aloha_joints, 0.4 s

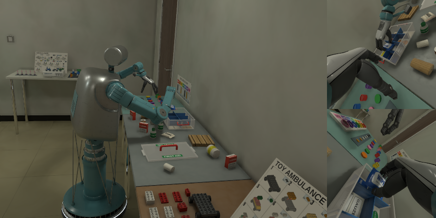R joints 70 7 -49 84 55 -63 -22, 597 82 891, 26 19 -95, 27 92 26, 40, tips 15 18 125, 21 73 125, 4 73 125. L joints 71 62 -36 127 79 -83 21, 475 233 973, 0 0 -100, -82 57 0, 96, tips 15 12 123, 21 -106 124, 4 -106 125. Torso joints 201. Base. Camera -259 -1683 1482, 40 87 -30, 92 -40 7
[1.236, 1.086, -0.632, 2.213, 1.377, -1.456, 0.359, 1.00, 0.015, 0.012, 0.123, 0.021, -0.106, 0.124, 0.004, -0.106, 0.125, 1.214, 0.117, -0.853, 1.461, 0.962, -1.098, -0.378, 0.42, 0.015, 0.018, 0.125, 0.021, 0.073, 0.125, 0.004, 0.073, 0.125, 0.201, 0.000, 0.000, 0.000]

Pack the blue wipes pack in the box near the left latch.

[1.235, 1.087, -0.631, 2.213, 1.378, -1.455, 0.358, 1.00, 0.015, 0.012, 0.123, 0.021, -0.106, 0.124, 0.004, -0.106, 0.125, 1.246, 0.022, -0.873, 1.303, 1.024, -1.042, -0.518, 0.39, 0.015, 0.019, 0.124, 0.021, 0.072, 0.125, 0.004, 0.072, 0.125, 0.201, 0.000, 0.000, 0.000]
